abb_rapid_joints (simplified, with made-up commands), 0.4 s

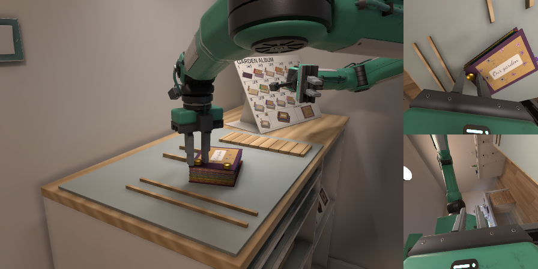R joints 63 35 -78 112 -26 52 6, 375 60 205, -58 81 0, 0 0 -100, 22. L joints 106 66 -119 109 91 -75 -163, 527 392 66, -1 1 -100, -41 -91 0, 27. Torso joints 639. Base. Camera 94 936 335, 59 -76 -29, -79 -61 0
T_ROB_R: MoveAbsJ [62.5,34.5,-77.8,112.1,-26.0,51.6,5.6], v10, fine, tool0;
T_ROB_R: g_MoveTo 21.7;
T_ROB_L: MoveAbsJ [106.0,66.1,-119.4,109.1,91.1,-74.5,-163.1], v10, fine, tool0;
T_ROB_L: g_MoveTo 27.3;
Set_torso [638.6];
Set_base [0.0,0.0,0.0];

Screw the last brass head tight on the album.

T_ROB_R: MoveAbsJ [62.5,34.5,-77.8,112.0,-26.1,51.6,5.5], v10, fine, tool0;
T_ROB_L: MoveAbsJ [106.2,65.9,-119.7,108.9,91.5,-74.4,-152.0], v10, fine, tool0;
T_ROB_L: g_MoveTo 33.2;
Set_base [0.0,-0.2,0.0];
